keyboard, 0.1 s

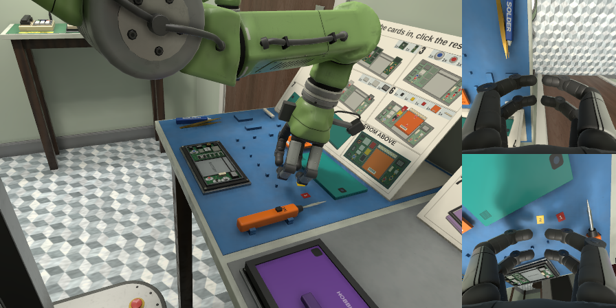R 127 327 472, -18 98 1, -5 1 -100, 16, tips 19 -16 131, 18 16 131, -18 16 130, -18 -15 131. L -1 265 803, 1 100 0, -38 0 92, 6, tips 19 11 130, 18 -11 130, -18 -11 131, -18 11 130. Base. Camera 350, 3 53 85, 100 -6 0

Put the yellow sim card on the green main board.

R> d2 f2 s1 q1 L> x1
